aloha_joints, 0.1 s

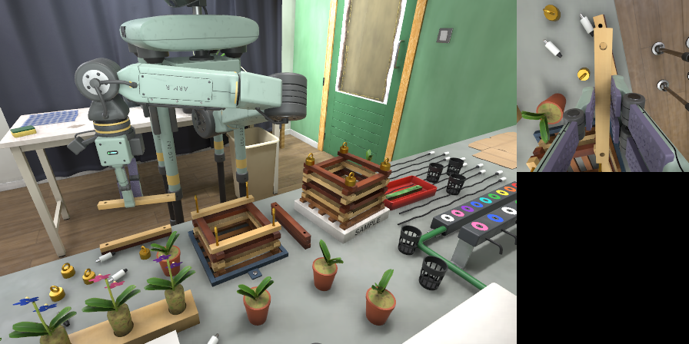R joints -15 109 71 116 65 97 0, 497 -299 141, 0 -1 -100, -96 27 -1, 15. Torso joints 581. Base. Camera 1097 -297 471, -79 41 -46, 47 88 -1
[-0.260, 1.894, 1.247, 2.020, 1.142, 1.694, 0.001, 0.13, 0.581, 0.000, 0.000, 0.000]

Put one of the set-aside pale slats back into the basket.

[-0.346, 1.846, 1.148, 1.994, 1.135, 1.822, 0.491, 0.07, 0.581, 0.000, 0.000, 0.000]
